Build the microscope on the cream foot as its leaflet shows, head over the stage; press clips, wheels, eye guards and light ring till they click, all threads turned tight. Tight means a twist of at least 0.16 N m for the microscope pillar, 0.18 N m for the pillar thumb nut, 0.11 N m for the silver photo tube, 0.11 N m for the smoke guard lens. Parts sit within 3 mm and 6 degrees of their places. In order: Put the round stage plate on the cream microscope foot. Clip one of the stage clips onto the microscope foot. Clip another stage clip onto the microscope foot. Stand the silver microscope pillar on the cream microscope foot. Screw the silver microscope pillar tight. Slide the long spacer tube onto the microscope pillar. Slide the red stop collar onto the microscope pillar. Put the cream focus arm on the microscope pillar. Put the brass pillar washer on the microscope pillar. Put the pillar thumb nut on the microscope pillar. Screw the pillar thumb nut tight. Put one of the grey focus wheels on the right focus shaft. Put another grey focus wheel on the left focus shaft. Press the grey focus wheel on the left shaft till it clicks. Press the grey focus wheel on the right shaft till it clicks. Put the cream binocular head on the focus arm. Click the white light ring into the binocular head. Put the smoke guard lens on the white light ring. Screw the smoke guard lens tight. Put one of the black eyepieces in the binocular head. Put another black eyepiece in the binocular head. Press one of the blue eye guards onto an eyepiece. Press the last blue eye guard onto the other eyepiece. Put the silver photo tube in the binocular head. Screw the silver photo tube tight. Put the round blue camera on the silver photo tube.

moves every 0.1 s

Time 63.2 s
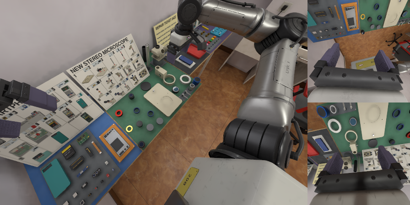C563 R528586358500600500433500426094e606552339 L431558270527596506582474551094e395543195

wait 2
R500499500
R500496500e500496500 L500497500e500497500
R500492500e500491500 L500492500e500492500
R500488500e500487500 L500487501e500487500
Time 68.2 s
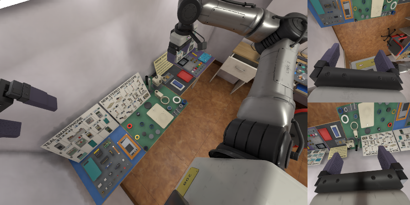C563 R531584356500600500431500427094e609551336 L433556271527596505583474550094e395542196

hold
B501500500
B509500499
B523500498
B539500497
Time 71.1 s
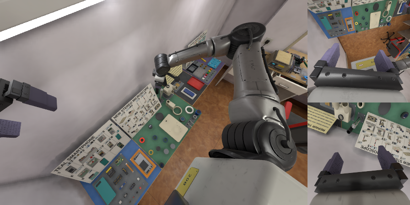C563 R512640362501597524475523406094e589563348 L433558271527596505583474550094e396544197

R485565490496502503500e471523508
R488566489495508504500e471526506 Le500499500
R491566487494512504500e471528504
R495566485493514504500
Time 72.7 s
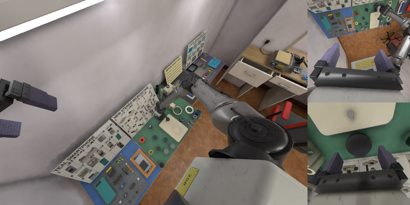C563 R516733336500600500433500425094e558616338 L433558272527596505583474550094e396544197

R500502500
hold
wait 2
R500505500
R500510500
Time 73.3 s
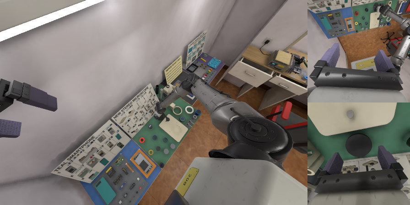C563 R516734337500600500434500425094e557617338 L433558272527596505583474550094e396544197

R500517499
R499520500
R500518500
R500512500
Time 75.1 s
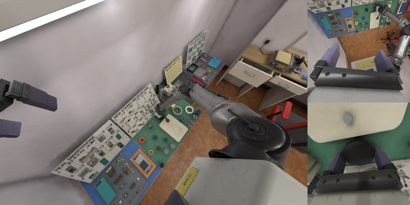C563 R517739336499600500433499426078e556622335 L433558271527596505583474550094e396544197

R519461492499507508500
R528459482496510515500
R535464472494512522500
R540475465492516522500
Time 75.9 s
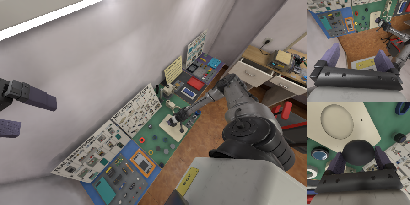C563 R545721314474597498407474474078e603611331 L433558272527596505583474550094e396544197

R529516472496536478500
R523523475498532480500
R517528478499527485500
R510525485499517492500e490521489
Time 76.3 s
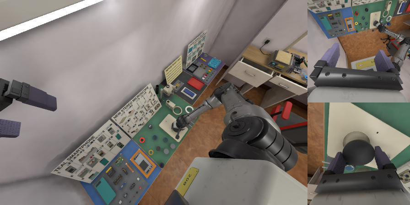C563 R554731304499600500401499517078e603621325 L433558271527596505583474550094e396544197

R504518493500508497500
R500508500
R500503500
hold
R500500500
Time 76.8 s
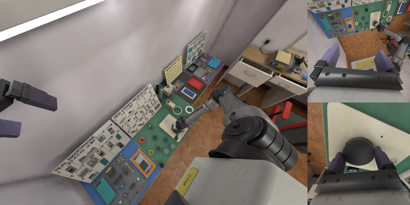C563 R555735303500600501402500520078e601625323 L433558272527596505583474550094e396544197

hold
hold
hold
R499502499491500501500
R499504498484500502500
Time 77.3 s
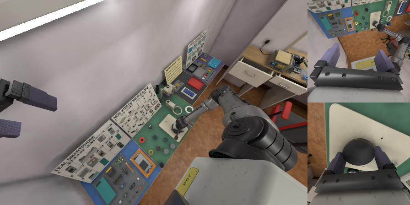C563 R554735302499600496402500520078e600624324 L433558271527596505583474550094e396544197

R498504500488500502500
R499505500
R501504501
R501502504501500500500
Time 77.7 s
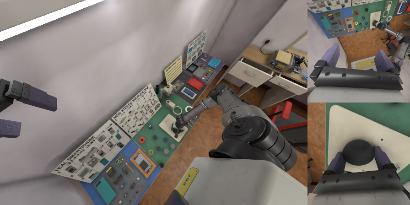C563 R554737303498599486402501520078e598624325 L433558271527596505583474550094e396544197

R501502504506500499500
R500504501511500498500
R500504500511500498500
R499503500507501499500
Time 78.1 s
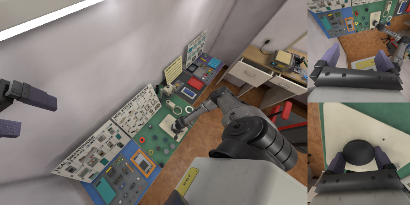C563 R554739303500600498402500520078e599626322 L433558272527596505583474550094e396544197

hold
R500501500501500500500
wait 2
R500501500500500500512
hold
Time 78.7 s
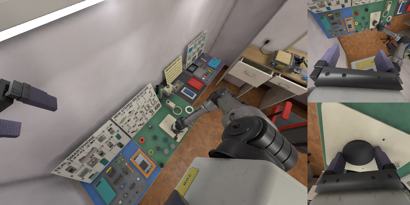C563 R554739303500600500402500521078e600627321 L433558271527596505583474550094e396544197

hold
hold
hold
hold
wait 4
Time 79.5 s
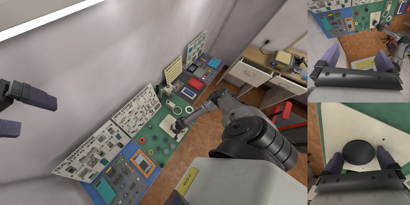C563 R554739303500600500402500521090e600627321 L433558272527596505583474550094e396544197

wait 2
R500496499
R498490499
R491482499500505501500
R481476500499512504500e504491506
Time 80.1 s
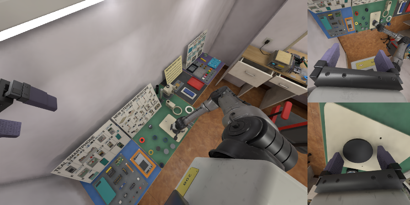C563 R553735303499600500403499523090e601625322 L433558272527596505583474550094e396544197

R471475499498522507500e504493504
R465477500498531509460e504499499
R469480500498537509460
R477483501497540508460e515507484
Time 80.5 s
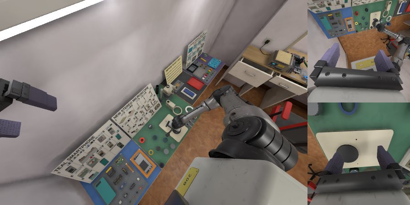C563 R540725303488599500420490559090e603624322 L433558271527596505583474550094e396544197

R487486504496540505500e522510476
R494489505496538503460e523513470
R501492507496536500460e522513469
R505494508495534498460e521516461
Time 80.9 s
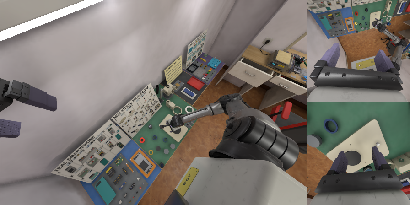C563 R537720305484599502464492593062e612629311 L433558271527596505583474550094e396544197

R511496510495534496460e521523448
R517497511495535494466e517527436
R529500514496534492500e513525434
R541503519497532492500e509519438
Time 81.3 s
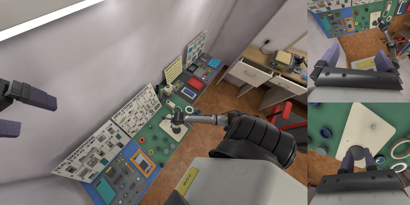C563 R544719309493600500512500599026e618638288 L433558271527596505583474550094e396544197

R552507521499524493500e509512445
R558509520500514496500e508507451
R561511519500506498500e505504455
R562512517e506499467
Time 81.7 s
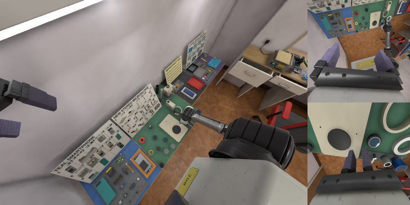C563 R564721317499600499536501593019e622641267 L433558271527596505583474550094e396543197

R557514514
R549515511
R533513508
R517511503
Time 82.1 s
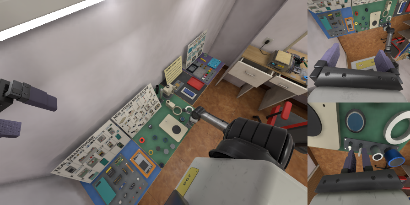C563 R588727322499600499536501593019e626638264 L433558272527596505583474550094e396544197

R505507501
hold
hold
hold
hold
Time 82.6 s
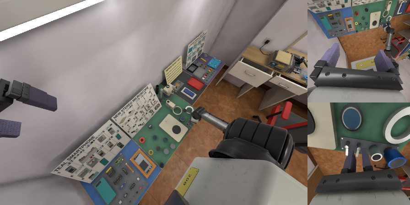C563 R589729322499600500536500593019e626639264 L433558271527596505583474550094e396544197

R501505499500501499500
R503511499
R503519499500501500500
R502522500
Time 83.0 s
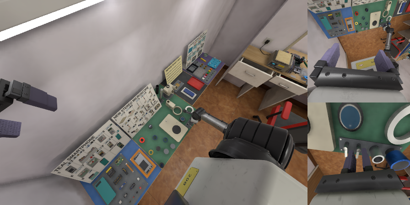C563 R590732322500600500537500593019e623640264 L433558271527596505583474550094e396544197

R500519500
R500514500
R500507500
R500504499501500499481
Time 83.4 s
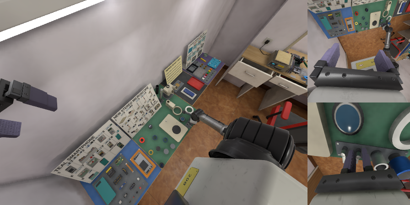C563 R590739322500600499537501593019e620643265 L433558272527596505583474550094e396544197

hold
hold
hold
R499504501500500501500
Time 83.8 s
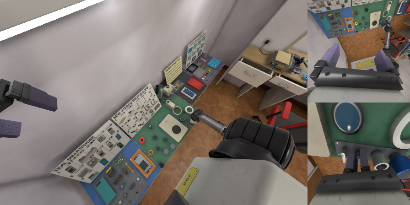C563 R590739321501600500537500593011e620643264 L433559271527596505583474550094e396544197

hold
hold
hold
R499499501
R498494500e505496500
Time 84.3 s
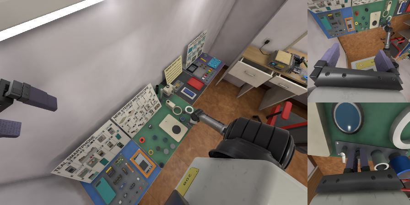C563 R590739321501600500537500593011e620643264 L433559271527596505583474550094e396544197

R494484500e509493499
R486475500
R471475499
R460481497
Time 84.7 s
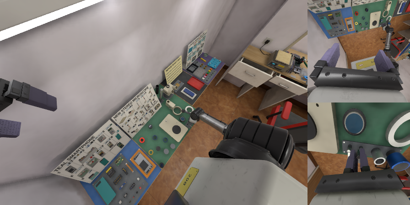C563 R585730321500600500537500593011e623641263 L433558272527596505583474550094e396543197

R450490496
R445497495e466524493
R450504494e463524492
R458508493
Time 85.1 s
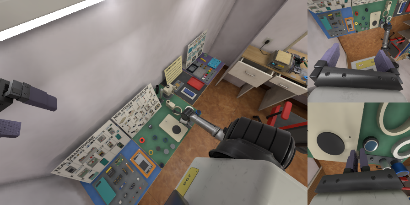C563 R564729319500600500538500593011e611649261 L433558271527596505583474550094e396544197

R476509497
R489508499
R497504499
R499501499
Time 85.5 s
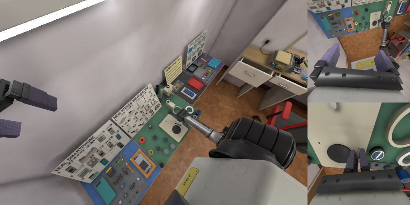C563 R557732319500600500537500593011e605653262 L433558272527596505583474550094e396544197

R500500500
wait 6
R501500500
hold
hold
hold
R501503500498498496500
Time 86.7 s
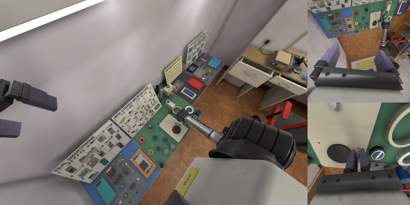C563 R557732319500600500537500593011e605652261 L433558271527596505583474550094e396544197

R502506499497496491500
R501508500496495490500
R501509500496496491500
R502507500497498494500
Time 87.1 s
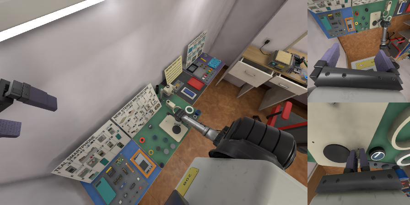C563 R558735318513599495532501595011e602654266 L433558272527596505583474550094e396544197

R501504500
R500503499
hold
hold
R500501499
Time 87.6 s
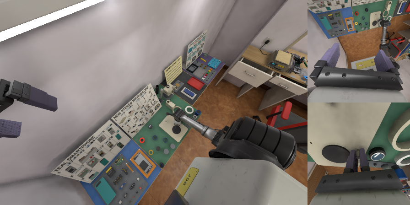C563 R558735318515599494532501595011e601654267 L433559272527596505583474550094e396544197

R500499499
R500498500
hold
hold
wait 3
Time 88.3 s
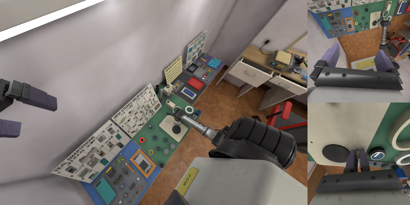C563 R558735318515599494532501595011e601654266 L433558272527596505583474550094e396544197

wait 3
R500502500
R500504500
R499504499
hold
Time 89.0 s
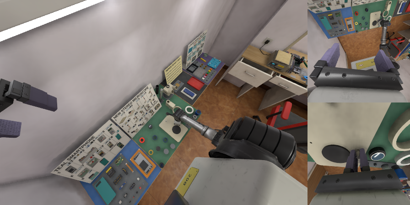C563 R558735318515599494532501595011e600654267 L433558272527596505583474550094e396544197

hold
R500499500
R500496500
R500496500
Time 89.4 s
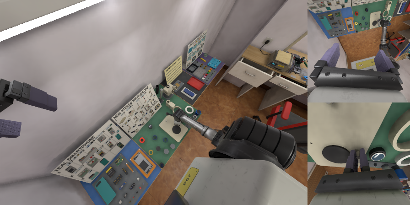C563 R558735318515599494532501595011e601654266 L433558271527596505583474550094e396544197

R499499500
R499502501
R499504501
R500503500
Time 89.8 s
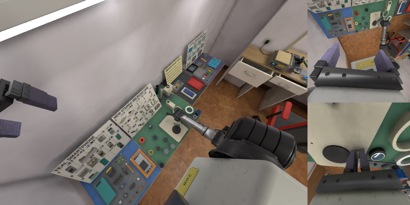C563 R558735318515599494532501595011e600654267 L433558272527596505583474550094e396544197

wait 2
R500501500
R500499500
R501498500
R502499499
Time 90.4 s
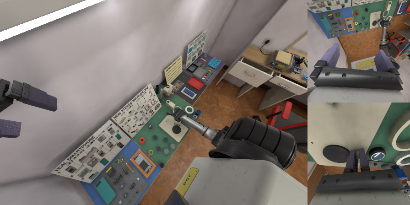C563 R558735318515599494532501595011e600654266 L433558271527596505583474550094e396544197

R502502499
R501504499
R500503500
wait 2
R500501500
R500499500
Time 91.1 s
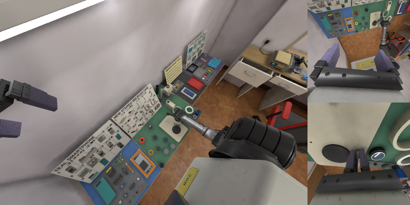C563 R558735318515599494532501595011e601654266 L433559272527596505583474550094e396544197

R499498500
R499499500
R499502499
R499504499e500500503
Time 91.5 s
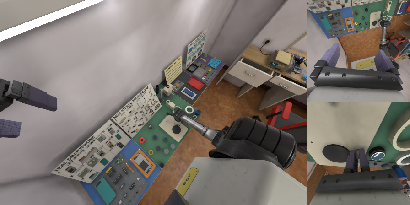C563 R558735318515599494532501595011e600654266 L433558272527596505583474550094e396544197

R499504500
hold
hold
R500501500
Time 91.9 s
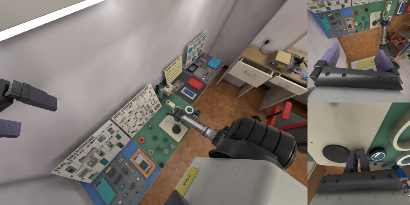C563 R558735318515599494532501595011e601654267 L433558272527596505583474550094e396544197

R500499500
R500498501
R500499502
R501502502
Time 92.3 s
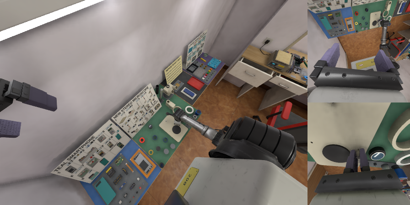C563 R558735318515599494532501595011e601654267 L433558272527596505583474550094e396544197

R500504501
R500503500
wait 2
R500501500
R500499500
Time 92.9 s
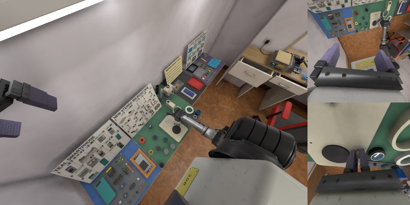C563 R558735319515599494532501595011e601654267 L433558271527596505583474550094e396544197

R500498500
hold
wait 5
R499500499
R498501498
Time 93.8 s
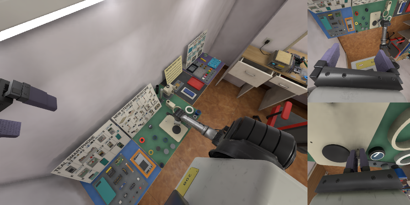C563 R558735319515599494532501595011e601654267 L433558272527596505583474550094e396544197

R498503498
R499504499
R499503500500501500500
hold
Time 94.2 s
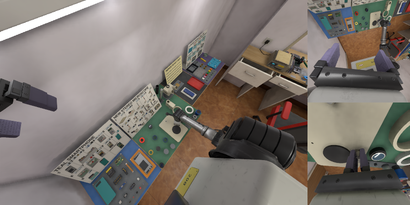C563 R558735318515599494532501595011e600654266 L433558272527596505583474550094e396544197

hold
R500501500
R500499500
R502498501
R503499502
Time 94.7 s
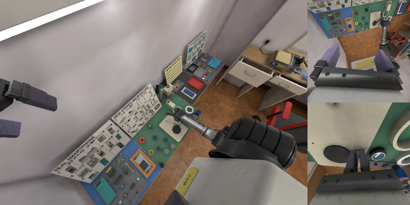C563 R558735318515599494532501595011e601654266 L433558271527596505583474550094e396544197

R503502501
R501504500
R500504500
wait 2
R500501500
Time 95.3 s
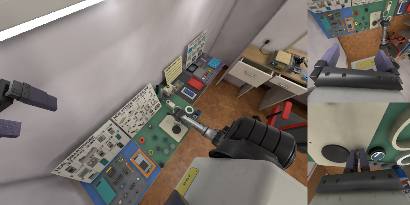C563 R558735318515599494532501595011e601654267 L433558272527596505583474550094e396544197

R500499500
R500498499
R499499498
R499502498
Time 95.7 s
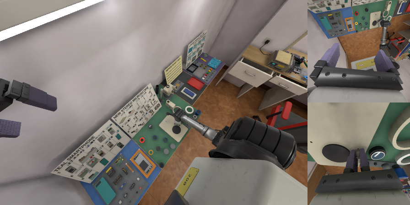C563 R558735318515599494532501595011e601654266 L433558271527596505583474550094e396544197

R499504498
R500503500
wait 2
R500501500
R500499500
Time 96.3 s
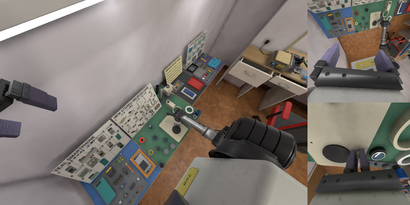C563 R558735318515599494532501595011e601654266 L433558271527596505583474550094e396544197

R499498501
R498499503
R499502503
R499504502
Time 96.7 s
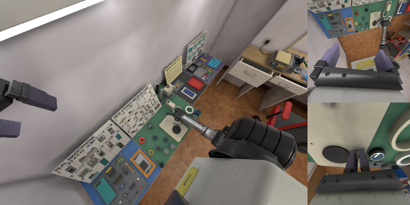C563 R558735319515599494533501595011e600655266 L433558272527596505583474550094e396544197

R500503500
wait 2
R500501500
R500499500
R499498499
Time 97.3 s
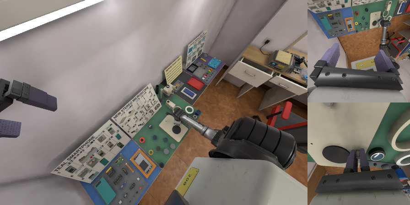C563 R558735319515599494532501595011e600655266 L433558271527596505583474550094e396544197

R499499499
R499502499
R499504500e500500503
R500503500
